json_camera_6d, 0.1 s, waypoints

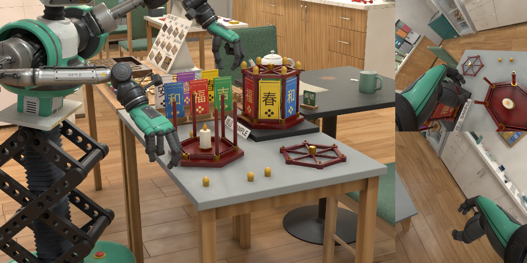R -84 67 1332, 4 95 30, 77 16 -62, 50, tips 15 14 124, 24 79 125, 6 80 125, -10 40 66, -22 39 59. L 93 -206 1735, 4 94 33, -96 -6 28, 24, tips 15 -27 124, 24 -67 125, 6 -66 125, -10 -40 66, -21 -40 60. Base. Camera 1398, -3 -95 -32
{"right": {"position": [-0.084, 0.067, 1.332], "rotation": [0.642, -0.260, 0.722, 0.766, 0.164, -0.622], "gripper": 0.050, "thumb": [0.015, 0.014, 0.124], "index": [0.024, 0.079, 0.125], "middle": [0.006, 0.080, 0.125], "ring": [-0.010, 0.040, 0.066], "little": [-0.022, 0.039, 0.059]}, "left": {"position": [0.093, -0.206, 1.735], "rotation": [-0.283, 0.322, -0.903, -0.958, -0.058, 0.279], "gripper": 0.024, "thumb": [0.015, -0.027, 0.124], "index": [0.024, -0.067, 0.125], "middle": [0.006, -0.066, 0.125], "ring": [-0.010, -0.040, 0.066], "little": [-0.021, -0.040, 0.060]}, "base": [0.000, 0.000, 0.000]}

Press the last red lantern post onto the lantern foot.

{"right": {"position": [-0.085, 0.067, 1.333], "rotation": [0.640, -0.257, 0.724, 0.767, 0.166, -0.619], "gripper": 0.051, "thumb": [0.015, 0.013, 0.124], "index": [0.024, 0.079, 0.125], "middle": [0.006, 0.080, 0.125], "ring": [-0.010, 0.040, 0.066], "little": [-0.021, 0.039, 0.059]}, "left": {"position": [0.113, -0.237, 1.813], "rotation": [-0.212, 0.318, -0.924, -0.977, -0.039, 0.211], "gripper": 0.025, "thumb": [0.016, -0.027, 0.124], "index": [0.023, -0.067, 0.125], "middle": [0.006, -0.066, 0.125], "ring": [-0.010, -0.040, 0.066], "little": [-0.021, -0.040, 0.060]}, "base": [0.000, -0.001, 0.000]}
